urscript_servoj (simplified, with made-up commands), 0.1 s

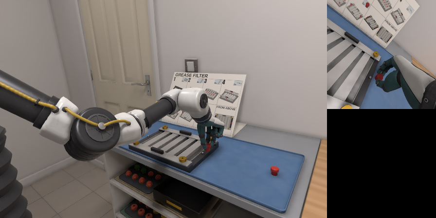R joints 26 38 64 30 -58 6, 529 -565 918, 0 0 -100, 94 -35 0, 15, tips 15 31 124, 24 60 125, 6 61 126, -10 42 56, -22 41 51. Torso joints 441. Base. Camera -164 -690 1284, 88 37 -30, 36 -93 -7
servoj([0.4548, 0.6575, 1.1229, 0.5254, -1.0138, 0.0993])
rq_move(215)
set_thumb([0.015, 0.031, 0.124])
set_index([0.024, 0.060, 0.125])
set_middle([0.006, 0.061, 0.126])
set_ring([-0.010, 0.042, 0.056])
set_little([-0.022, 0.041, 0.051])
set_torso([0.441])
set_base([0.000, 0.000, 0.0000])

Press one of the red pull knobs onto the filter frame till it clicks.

servoj([0.4755, 0.6408, 1.0814, 0.5281, -0.9904, 0.0585])
rq_move(255)
set_thumb([0.016, 0.045, 0.120])
set_index([0.022, 0.054, 0.123])
set_middle([0.006, 0.053, 0.122])
set_ring([-0.010, 0.043, 0.056])
set_little([-0.021, 0.041, 0.051])
set_base([0.000, 0.000, 0.0002])
